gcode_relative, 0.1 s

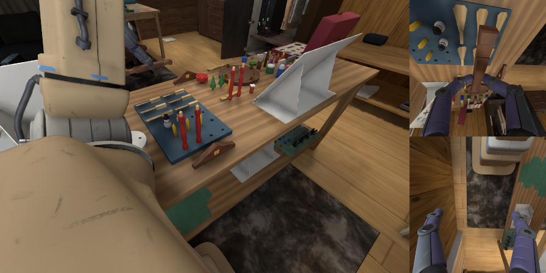R 368 -177 210, 0 0 -100, 0 100 0, 126, tips 0 -74 146, 0 74 147. L 254 648 221, 47 14 -87, -17 98 7, 12, tips 0 14 144, 0 -14 145. Base. Head 55 45. Camera 88 68 442, 40 58 -71, 82 -57 0

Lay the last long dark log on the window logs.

T1 G91 G1 X-1.4 Y0.3 Z0.5
T2 G91 G1 X-1.3 Y0.3 Z0.1 A0.0 B0.0 C0.0 S0.0
M100 (base) -29.1 -2.4 0.0
